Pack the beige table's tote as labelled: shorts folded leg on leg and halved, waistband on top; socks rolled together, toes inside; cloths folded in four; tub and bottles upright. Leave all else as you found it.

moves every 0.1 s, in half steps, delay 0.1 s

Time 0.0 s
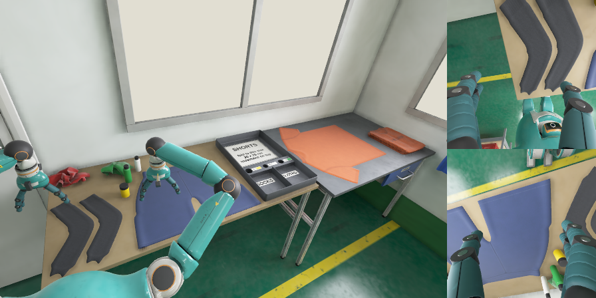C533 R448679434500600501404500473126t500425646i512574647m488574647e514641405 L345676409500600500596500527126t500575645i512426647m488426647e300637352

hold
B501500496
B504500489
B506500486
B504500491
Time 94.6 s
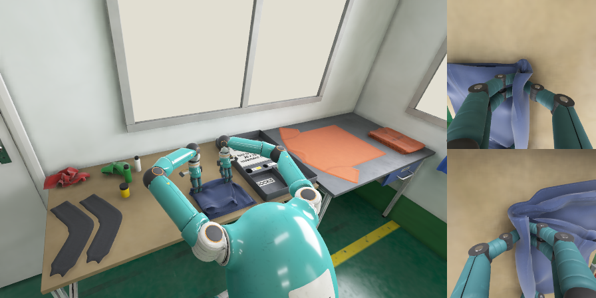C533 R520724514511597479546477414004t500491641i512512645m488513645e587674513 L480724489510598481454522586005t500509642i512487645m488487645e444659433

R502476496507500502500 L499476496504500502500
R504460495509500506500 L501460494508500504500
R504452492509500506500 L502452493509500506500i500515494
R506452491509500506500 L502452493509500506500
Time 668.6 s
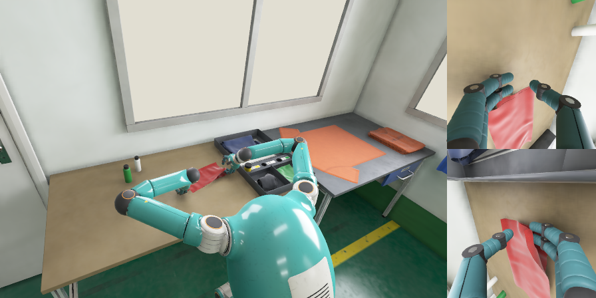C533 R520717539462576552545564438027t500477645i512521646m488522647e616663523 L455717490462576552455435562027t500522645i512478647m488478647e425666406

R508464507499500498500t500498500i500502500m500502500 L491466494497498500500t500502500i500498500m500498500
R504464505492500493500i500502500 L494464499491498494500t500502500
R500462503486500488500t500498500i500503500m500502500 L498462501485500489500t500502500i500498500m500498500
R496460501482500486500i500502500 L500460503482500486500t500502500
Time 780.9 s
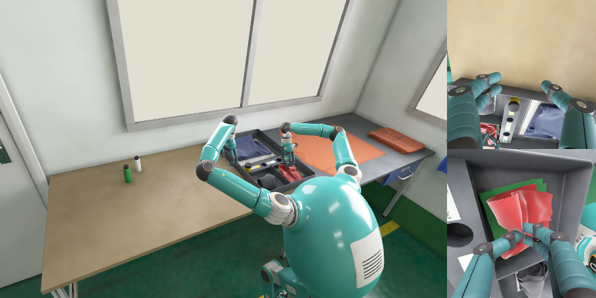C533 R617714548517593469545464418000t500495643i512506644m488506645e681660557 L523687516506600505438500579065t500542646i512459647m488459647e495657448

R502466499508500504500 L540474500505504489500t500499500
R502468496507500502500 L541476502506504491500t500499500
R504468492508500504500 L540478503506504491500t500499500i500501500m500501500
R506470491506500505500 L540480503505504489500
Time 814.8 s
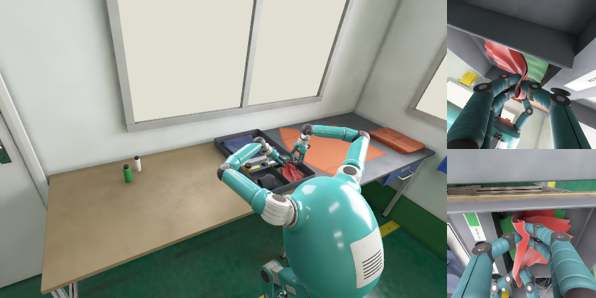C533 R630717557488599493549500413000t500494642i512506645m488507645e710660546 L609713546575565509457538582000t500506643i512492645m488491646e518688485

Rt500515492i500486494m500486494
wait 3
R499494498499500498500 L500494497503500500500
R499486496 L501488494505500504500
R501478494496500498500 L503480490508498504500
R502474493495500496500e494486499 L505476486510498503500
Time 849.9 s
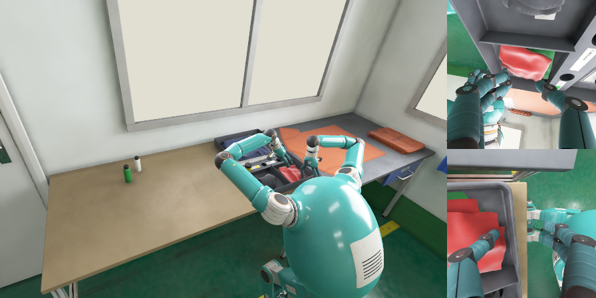C533 R643717519508596474549473417073t500454646i512544647m488544647e711672548 L608699530555582513457515589048t500533646i512468647m488468647e515666482

R521490525501490504500 L537500480496506508500
R522496526501488504500t500499499i500502500m500502500 L537500480496506508500t500503500i500497500m500497500
R522500526501488502500 L537500480496506508500
R522500526501490502500t500498500i500502500m500502500 L539500482496506508500t500503500i500497500m500497500
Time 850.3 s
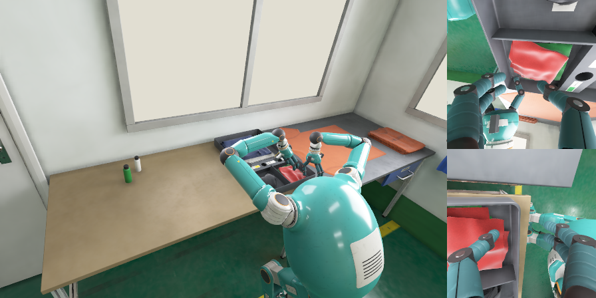C533 R648715525508596475556475421075t500454646i512545647m488545647e718668543 L616699525550586508460515590053t500536646i512466647m488465647e522662486

R520502527500492503500 L538500484496506508500
R519504526501490504500t500498500i500502500m500502500 L538502484496506505500t500502500i500497500m500497500
R514510519502490503500 L538504484496506505500m500498500
R509518513501492502500 L539508486496506505500t500503500i500497500m500497500
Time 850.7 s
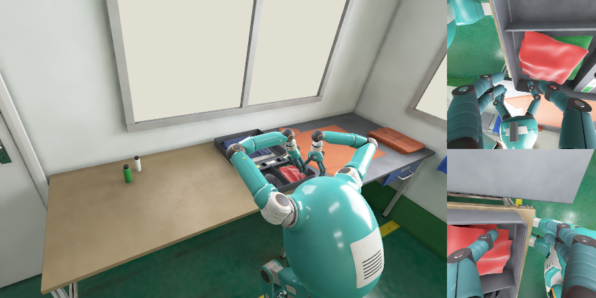C533 R653716531508597476563477426079t500451645i512547647m488547647e722665539 L625699521546589503463516592059t500538645i512463647m488463647e530660491

R505518506 L539510489496506505500t500502500m500498500
R501514502501498502500 L539512489496506505500t500503500i500497500m500497500
L536514488498508507500
R500502500500500500500 L533520491498508507500t500502500
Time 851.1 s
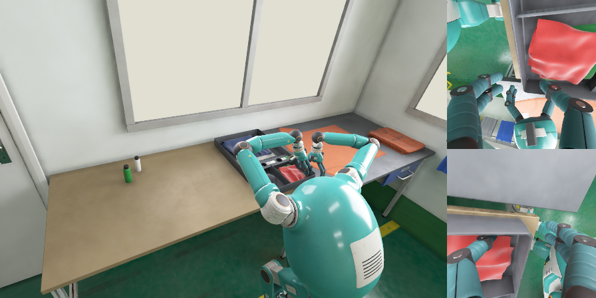C533 R653719532507597476565477428080t500451645i512548647m488548647e723665538 L633702518541591498468517593064t500541645i512460647m488460647e539659495

R500500500 L528528494498504504500
L520534497
L512538499500500500500
L506542498
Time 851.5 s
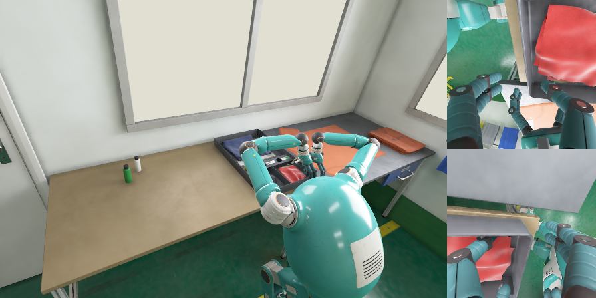C533 R653719532508597476565477428080t500451645i512548647m488548647e723665538 L638709517539592496469517594065t500542645i512459647m488459647e544662497

L503542498
L502540499
L500528500
L499518498
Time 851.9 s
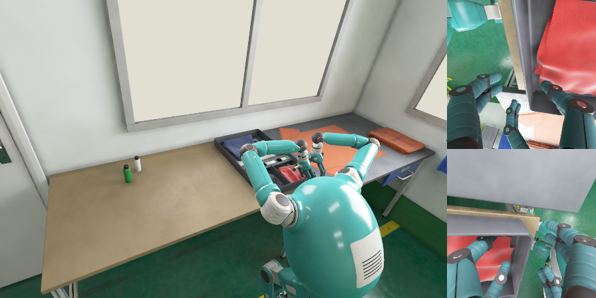C533 R653719532508597476565477428080t500451645i512548647m488548647e723665538 L639717517539592496469517594065t500542645i512459647m488459647e544666498

L500510500
hold
hold
hold
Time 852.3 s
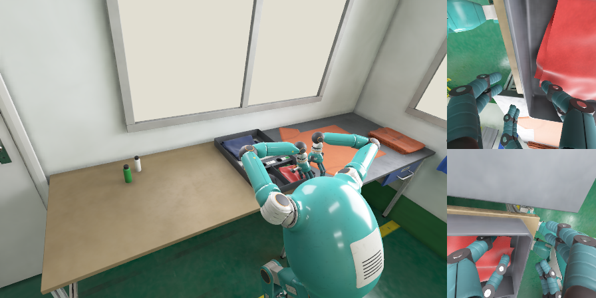C533 R653719532508597476565477428080t500451645i512548647m488548647e723665538 L639719517539592496469517594065t500542645i512459647m488459647e544667498

L500502497
R500502500 L502506496
R500504500 L503510498
R499506498 L503510498
R499506498 L502510496
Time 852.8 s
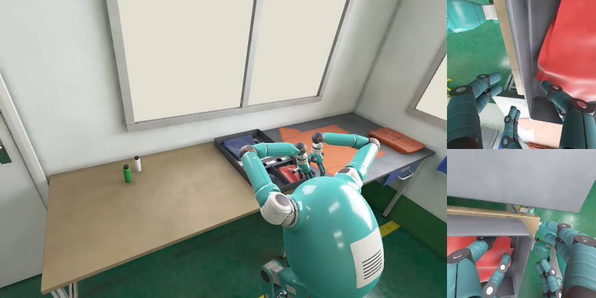C533 R653720532508597476565477428080t500451645i512548647m488548647e723666538 L639720516539592496469517594065t500542645i512459647m488459647e544668498

R500504500 L502510496
R500504500 L502508499
R500506500 L500506500
R500506500 L500504500
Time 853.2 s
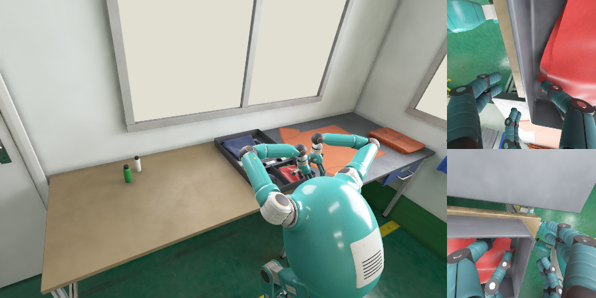C533 R653721531508597476565477428080t500451645i512548647m488548647e723666538 L640722516539592496469517594065t500542645i512459647m488459647e544668498

R500504500 L500504500
R500504500 L500506500
R500506500 L500506500
R500506500 L500506500
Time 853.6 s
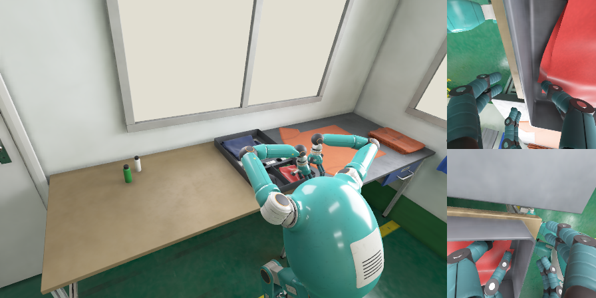C533 R653722531508597476565477428080t500451645i512548647m488548647e723666538 L640723516540592497469517594065t500542645i512459647m488459647e544669498

R500498500 L500500500
hold
hold
hold
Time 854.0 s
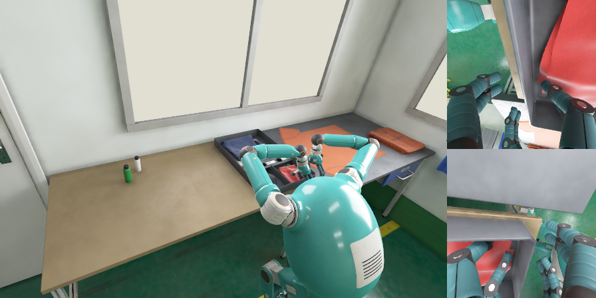C533 R653722531508597476565477428079t500451645i512548647m488548647e723666538 L639723516539592497469517594065t500542645i512459647m488459647e544669498

hold
Lt500501500
hold
R500502500 L500502500
R500504500 L500504500
R500504500
R500504500 L501504502
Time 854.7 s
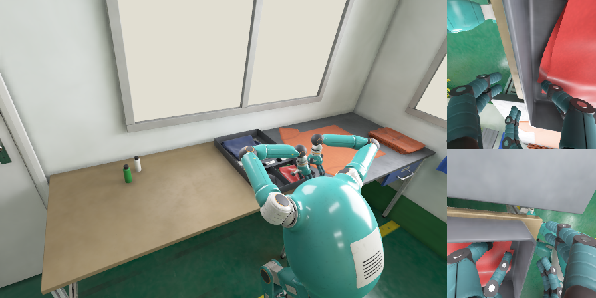C533 R653722531508597476565477428079t500451645i512548647m488548647e723666538 L639723516539592497469517594065t500542645i512459647m488459647e544669498

R499504496
R498504494 L502502503t500501501
R498502494 L504502505
R500502493 L504502505
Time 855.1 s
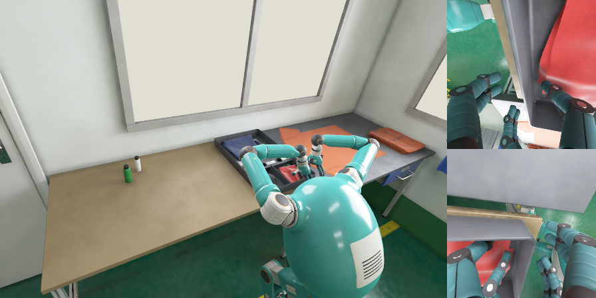C533 R653722530507597477565478427079t500451645i512548647m488548647e723666538 L640723516539592497469516594065t500541646i512459647m488459647e545669498

R500502493t500499501 L502502503
R499502491 L504502502t500502500
R497502492 L505502504
R498502494 L504502505
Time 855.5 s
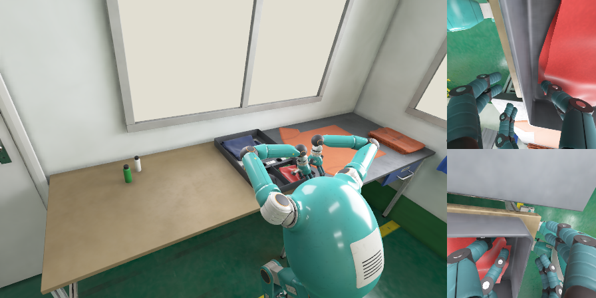C533 R652722529507597477565478427080t500450646i512548647m488548647e723666539 L641723517539592497469517594065t500542646i512459647m488459647e546669499

R500502493 L502502503
R499502491 L502502503
R497502492 L504502505
R497502492t500501500 L504502505
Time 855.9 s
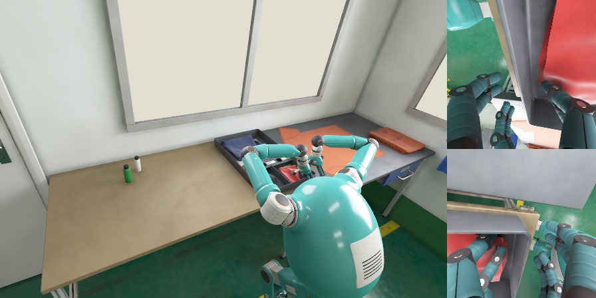C533 R652722527507597477565478427080t500450646i512548647m488548647e722667539 L641723518539592497469517594065t500542646i512459647m488459647e546669499

R500502493 L504502505t500502500
R500502493
Rt500501499
hold
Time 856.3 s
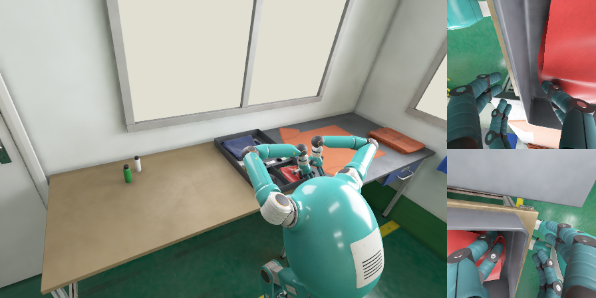C533 R652722526507597477565478427079t500451645i512548647m488548647e722667539 L642723518539592497469517594066t500542646i512459647m488459647e547669499

hold
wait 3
R501494502
R502486503t500500501
R502476506
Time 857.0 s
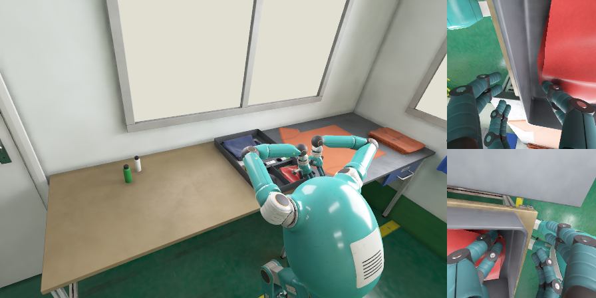C533 R652721527507597476565477428079t500451645i512548647m488548647e722667539 L642723518539592497469517594066t500543646i512459647m488459647e547669499

R503470508
R504468509 Lt500501500
R505468511
R504468512500504503500
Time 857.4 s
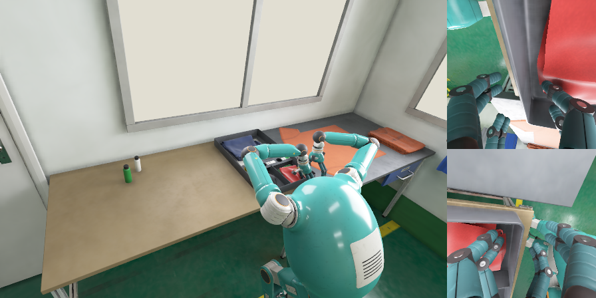C533 R653713529507597476565477427079t500451646i512548647m488548647e723664538 L642723518539592497469517594066t500542646i512459647m488459647e547669499

R501468512501506504500
R498468514502508506500
R495470516502510506500
R493470518500510507500
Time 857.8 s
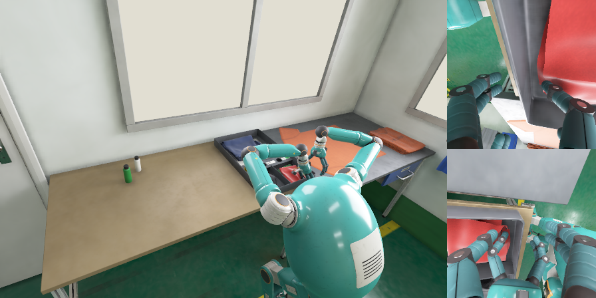C533 R652707532502597477561481423079t500451646i512548647m488548647e724661535 L642723518539592497469517594066t500542645i512459647m488459647e547669499

R493472518500508507500
R495482514502506506500
R496490508502504503500 Lt500501500
R498494504500502500500
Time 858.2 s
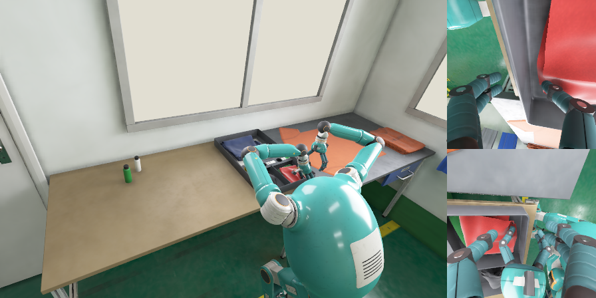C533 R651702535496598478558484420079t500451646i512548647m488548647e725660534 L642723518539592497469517594066t500542645i512459647m488459647e547669499

Lt500500499
hold
hold
L500488500t500501501
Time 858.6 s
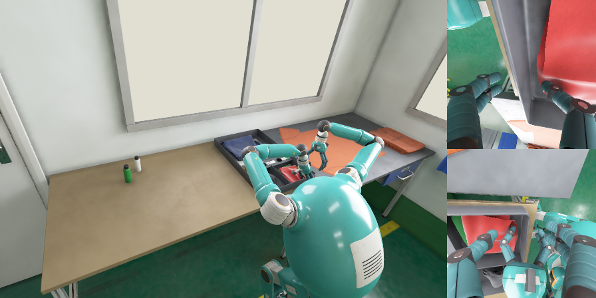C533 R651702535497597478558484420079t500451646i512548647m488548647e725660535 L642723518539592497469517594066t500542645i512459647m488459647e547669499

L499474498
L497458500t500500501
L497446500
L494442499
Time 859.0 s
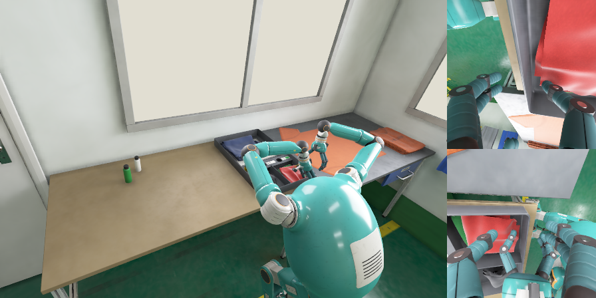C533 R651702535497597478558484420079t500451646i512548647m488548647e725660535 L641714518539592497469517594066t500543646i512459647m488459647e546665498

L493442498
L484446499
L477448499
R496498501503502500500 L467454499
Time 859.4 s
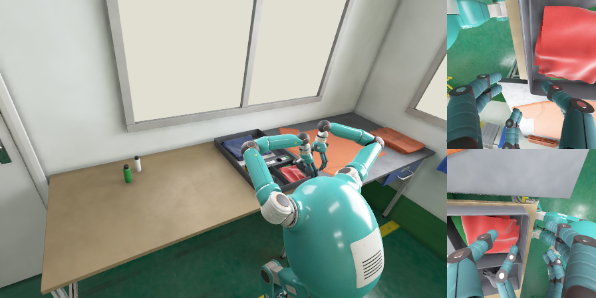C533 R651702535497597478558484420079t500451646i512548647m488548647e725660535 L638702518540592497469517594066t500543646i512459647m488459647e544659496

R490496500504504499500 L459462498502498499500
R484492499507504500500 L453468497503496500500
R480490500509504499500 L450474499503494500500
R480490500510506497500 L447478499503494500500
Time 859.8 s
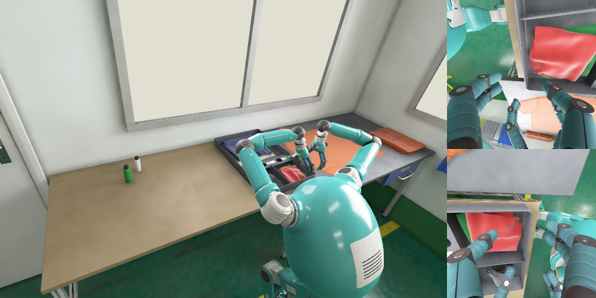C533 R648700535497598483555488418079t500451646i512548647m488548647e722663538 L628695518540592500466515593066t500543646i512459647m488459647e536655492

R478490501510506497500 L446484500503496500500
R478488501510506497500 L444486501503496500500
R479488498510506497500 L443488500503496500500
R479490498510506497500 L443490500503496500500
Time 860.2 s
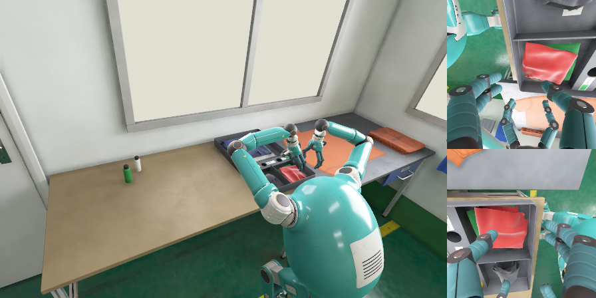C533 R643698535498600491551493414079t500451646i512548647m488548647e714666545 L615691518540592503463513592066t500543646i512459647m488459647e525655486

R480490500509506499500 L443494500501496502500
R480490500509506499500e470496517 L443496500501496502500
R480490500509504499500e471490514 L446498500
R484492499508504497500e475488511 L458498501503498500500
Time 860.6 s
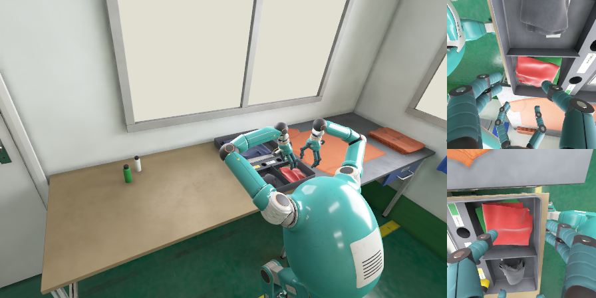C533 R639696535499600498547499412079t500451646i512548647m488548647e707665549 L603690518539592506461511591066t500543646i512459647m488459647e516656480

R490496500e489490505 L476498501
L490500500
hold
hold
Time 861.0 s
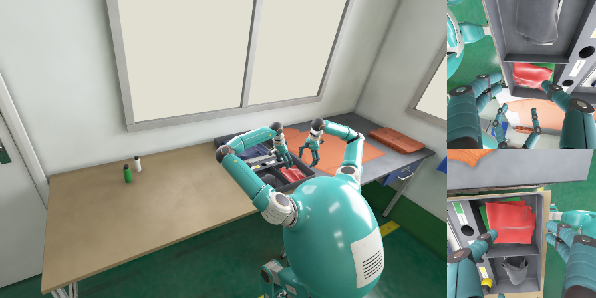C533 R637695535500600500546500411079t500451646i512548647m488548647e705664550 L599690518539592507460510591066t500543646i512459647m488459647e514656478

L498500501
hold
B500501500
B500503500
L500500500 B501505500
B501508500
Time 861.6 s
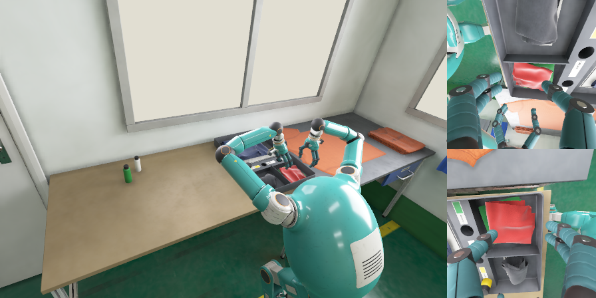C533 R637695535500600500546500411079t500451646i512548647m488548647e704664549 L598690518539592507460510591066t500543646i512459647m488459647e513656477

B502510500
B502512500
B502513500
B502515500
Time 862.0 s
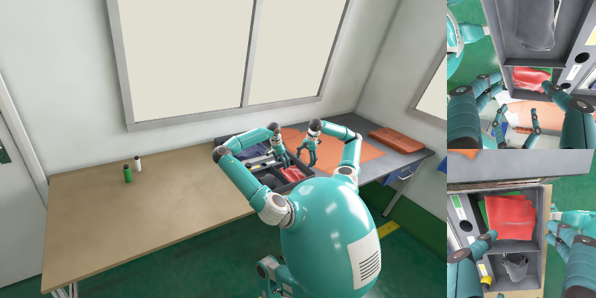C533 R632695533500600500546500411079t500451646i512548647m488548647e700664548 L594690516539592507460510591066t500543646i512459647m488459647e508656476

B502518500
B503520500
B503522500
B503523500
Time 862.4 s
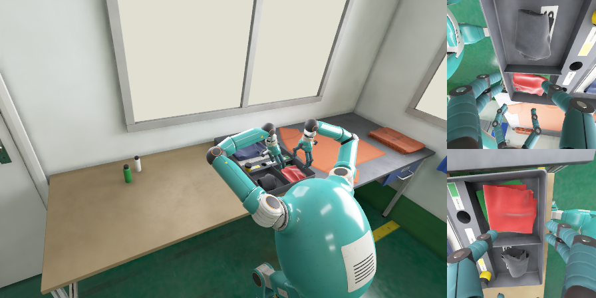C533 R623695530500600500546500411079t500451646i512548647m488548647e691664544 L585690513539592507460510591066t500543646i512459647m488459647e500656472

B504525501
B504526501
B504528500
B504530500
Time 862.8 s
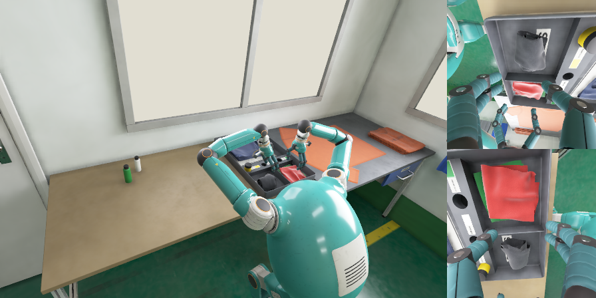C533 R612695525500600500546500411079t500451646i512548647m488548647e680664540 L574690508539592507460510591066t500543646i512459647m488459647e489656468

B505531500
B505532500
B505534500
B505535500
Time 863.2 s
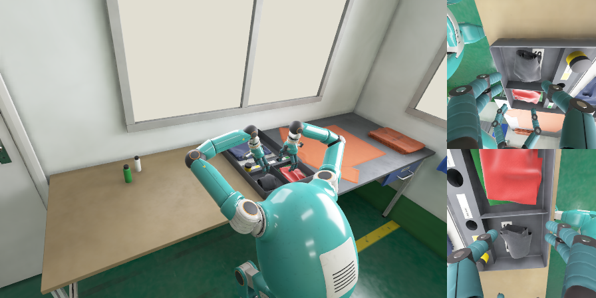C533 R601695521500600500546500411079t500451646i512548647m488548647e667664535 L562690504539592507460510591066t500543646i512459647m488459647e475656463

B505536500
B505536501
B505537501
B506538500
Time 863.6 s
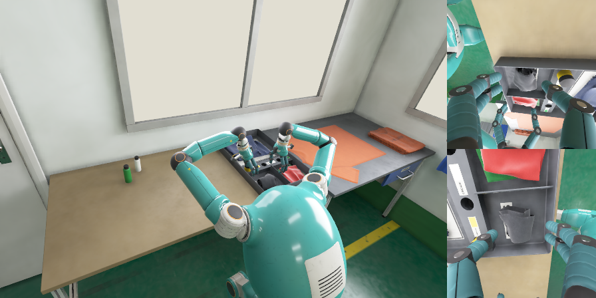C533 R584695514500600500546500411079t500451646i512548647m488548647e651664529 L545690497539592507460510591066t500543646i512459647m488459647e460656456

B506539500
B506539500
B506540500
B506540500
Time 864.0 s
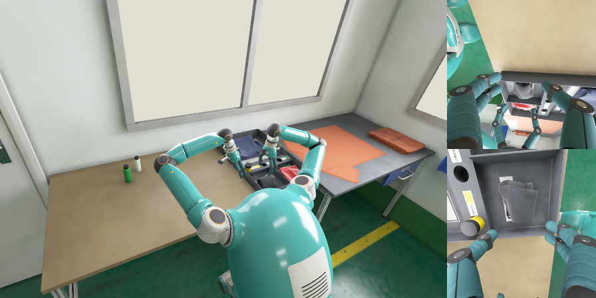C533 R569695509500600500546500411079t500451646i512548647m488548647e635664523 L531690491539592507460510591066t500543646i512459647m488459647e444656450

B505539500
B505539501
B506540501
B506540500
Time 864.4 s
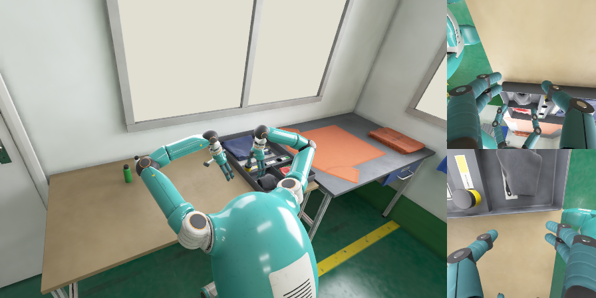C533 R552695502500600500547500412079t500451646i512548647m488548647e618664516 L514690485539592507460510591066t500543646i512459647m488459647e427656443

B506539500
B506538500
B505537500
B505537500
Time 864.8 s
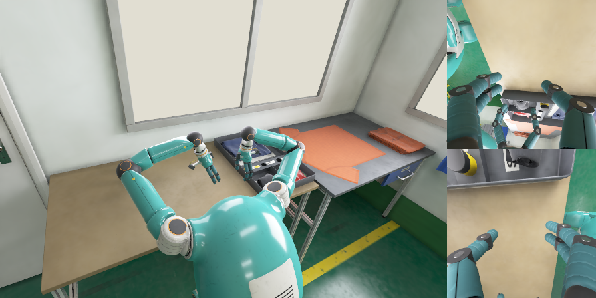C533 R534695495500600500547500412079t500451646i512548647m488548647e602664510 L496690478539592507460510591066t500543646i512459647m488459647e411656437

B505537500
B505536500
B505534501
B505533501
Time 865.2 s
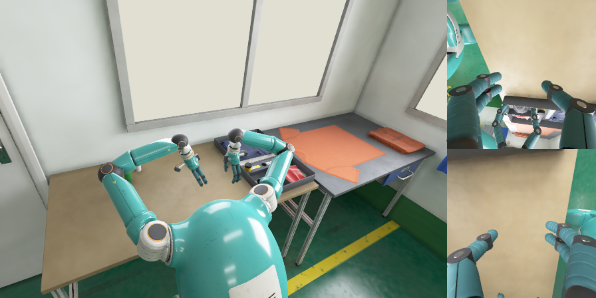C533 R519695489500600500547500412079t500451646i512548647m488548647e587664504 L481690471539592507459510591066t500543646i512459647m488459647e396656431

B505532500
B505531500
B504529500
B504527500
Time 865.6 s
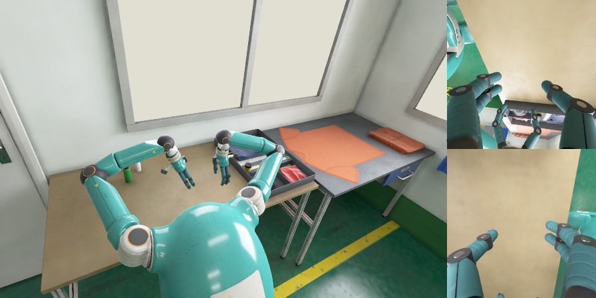C533 R507695484500600500547500412079t500451646i512548647m488548647e574664499 L469690467539592507459510591066t500543646i512459647m488459647e383656426

B504526500
B503524500
B503523500
B503521500
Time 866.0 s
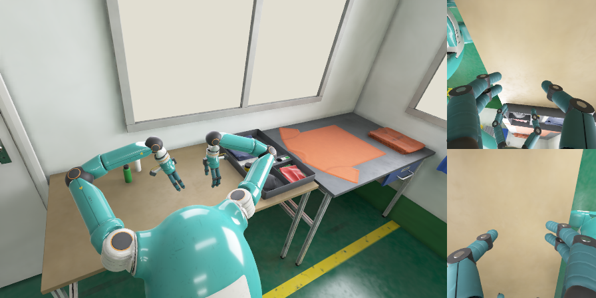C533 R497695480500600500547500412079t500451646i512548647m488548647e564664495 L459690463539592507459510591066t500543646i512459647m488459647e373656421

B503519500
B503517501
B502515501
B502513500
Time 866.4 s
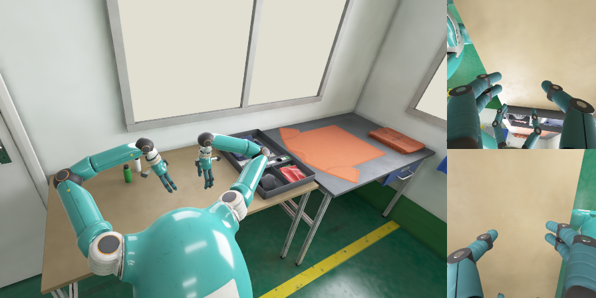C533 R488695477500600500547500412079t500451646i512548647m488548647e556664492 L450690459539592507459510591066t500543646i512459647m488459647e365656418

B502511499
B501508500
B501506500
B501505500
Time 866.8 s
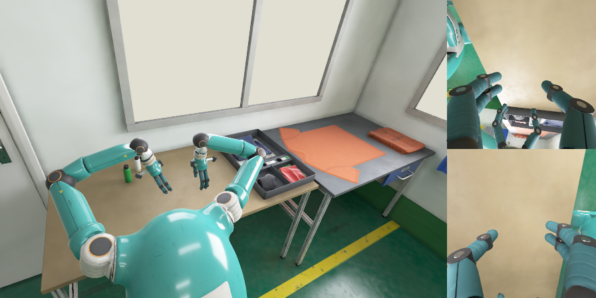C533 R485695475500600500547500412079t500451646i512548647m488548647e553664490 L447690458539592507459510591066t500543646i512459647m488459647e362656417

hold
hold
hold
R495498506501506502500 L488498501498494501500
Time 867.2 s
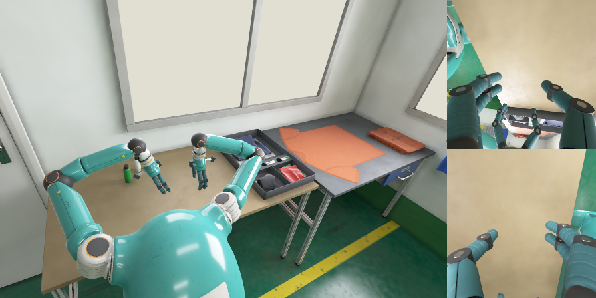C533 R484695475500600500547500412079t500451646i512548647m488548647e552664490 L446690458539592507459510591066t500543646i512459647m488459647e361656417

R485496513502510503500i500499500m500499500 L472498503500488503500i500499500m500499500
R474494519502516506500e492494503 L458496503501482504500
R469492525503522508500e491486501 L449496505499476506500t500501500i500498500m500498500
R466492528503524508500t500504500i500497500m500497500e486490505 L445496506496472505500i500499500
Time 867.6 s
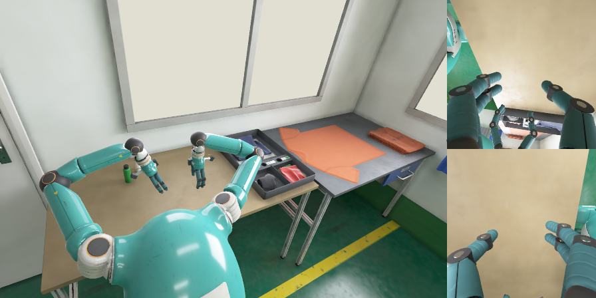C533 R479694479496600502536503407079t500451646i512547647m488547647e550662491 L437689459535593512447509584067t500543646i512459647m488459647e357655412

R466494528503524508500t500501500i500499500m500499500 L446496507496472505500i500499500
R466494528503524508500t500503500i500497500m500497500 L447498509499474506500t500501500i500499500
R466494528504524509500t500499500i500499500m500499500 L450498509499474506500t500501500m500499500
R463494527506522508500t500500499i500501500m500501500 L451498511498474507500
